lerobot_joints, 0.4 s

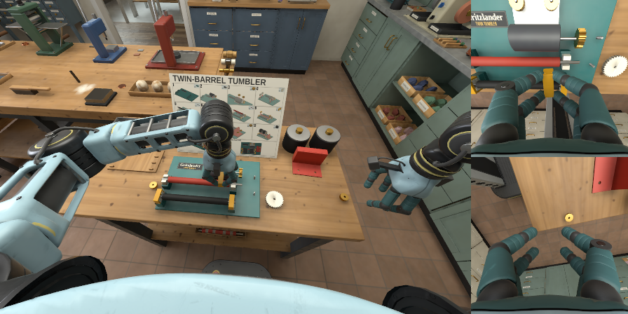R joints 91 96 -87 135 -88 93 -128, 326 -342 175, 0 0 -100, 98 -21 0, 35, tips 19 -26 131, 19 26 131, -19 26 131, -19 -26 131. L joints 69 32 -76 117 -104 102 -9, 373 67 125, -2 3 -100, -2 -100 -2, 9, tips 18 10 130, 19 -15 130, -19 -13 131, -19 12 130. Torso joints 772. Base. Camera 126 4 582, 58 5 -81, 8 -100 0
{"right_j1.pos": 90.8, "right_j2.pos": 95.8, "right_j3.pos": -87.2, "right_j4.pos": 135.2, "right_j5.pos": -87.7, "right_j6.pos": 92.5, "right_j7.pos": -128.2, "right_grip.pos": 31, "right_thumb_x.pos": 18.6, "right_thumb_y.pos": -25.5, "right_thumb_z.pos": 130.6, "right_index_x.pos": 18.6, "right_index_y.pos": 25.7, "right_index_z.pos": 131.0, "right_middle_x.pos": -18.6, "right_middle_y.pos": 25.7, "right_middle_z.pos": 131.4, "right_ring_x.pos": -18.6, "right_ring_y.pos": -26.0, "right_ring_z.pos": 131.4, "left_j1.pos": 69.3, "left_j2.pos": 31.6, "left_j3.pos": -76.0, "left_j4.pos": 116.8, "left_j5.pos": -103.9, "left_j6.pos": 101.7, "left_j7.pos": -9.0, "left_grip.pos": 8, "left_thumb_x.pos": 18.4, "left_thumb_y.pos": 10.2, "left_thumb_z.pos": 129.9, "left_index_x.pos": 18.6, "left_index_y.pos": -14.9, "left_index_z.pos": 130.2, "left_middle_x.pos": -18.6, "left_middle_y.pos": -12.7, "left_middle_z.pos": 130.7, "left_ring_x.pos": -18.6, "left_ring_y.pos": 12.4, "left_ring_z.pos": 130.1, "t1.pos": 771.8, "forward.pos": 0.0, "left.pos": 0.0, "turn_left.pos": 0.0}

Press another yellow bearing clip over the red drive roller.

{"right_j1.pos": 90.8, "right_j2.pos": 95.8, "right_j3.pos": -87.2, "right_j4.pos": 135.3, "right_j5.pos": -87.6, "right_j6.pos": 92.5, "right_j7.pos": -128.2, "right_grip.pos": 31, "right_thumb_x.pos": 18.5, "right_thumb_y.pos": -25.5, "right_thumb_z.pos": 130.6, "right_index_x.pos": 18.6, "right_index_y.pos": 25.6, "right_index_z.pos": 131.0, "right_middle_x.pos": -18.6, "right_middle_y.pos": 25.5, "right_middle_z.pos": 131.4, "right_ring_x.pos": -18.6, "right_ring_y.pos": -26.1, "right_ring_z.pos": 131.3, "left_j1.pos": 68.7, "left_j2.pos": 24.4, "left_j3.pos": -79.4, "left_j4.pos": 111.0, "left_j5.pos": -107.4, "left_j6.pos": 99.1, "left_j7.pos": -10.0, "left_grip.pos": 0, "left_thumb_x.pos": 18.4, "left_thumb_y.pos": -17.2, "left_thumb_z.pos": 113.0, "left_index_x.pos": 18.6, "left_index_y.pos": 26.5, "left_index_z.pos": 98.9, "left_middle_x.pos": -18.6, "left_middle_y.pos": 29.2, "left_middle_z.pos": 98.2, "left_ring_x.pos": -18.6, "left_ring_y.pos": -27.2, "left_ring_z.pos": 100.2, "t1.pos": 771.8, "forward.pos": 0.0, "left.pos": 0.1, "turn_left.pos": 0.0}
